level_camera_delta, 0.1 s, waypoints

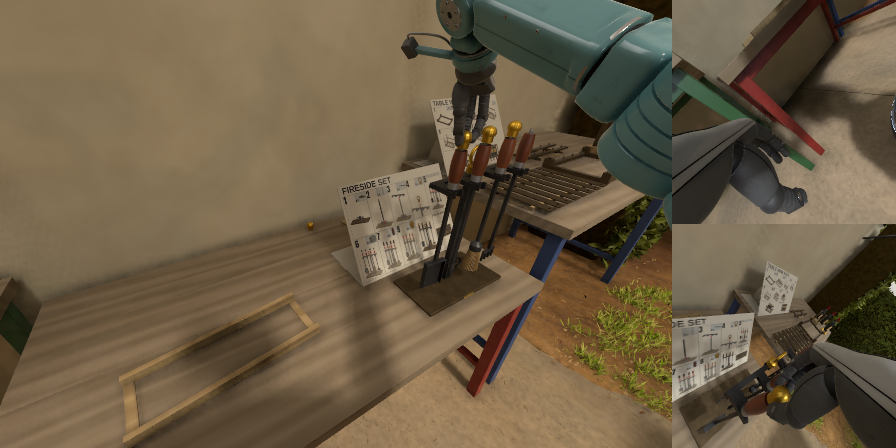R 243 125 536, 3 100 -1, 70 -1 72, 22, tips 14 28 124, 22 65 125, 4 65 125. L -389 717 -259, 0 100 0, 27 0 -96, 49, tips 15 -15 124, 21 -79 126, 4 -79 125. Base. Head -15 31. Camera 1200, 0 51 86, 100 0 0

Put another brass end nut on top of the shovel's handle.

R500500500500498500507t500495500i500505500m500504500 L500500500500500500500t500501500i500500500m500500500 B500500500 E504502
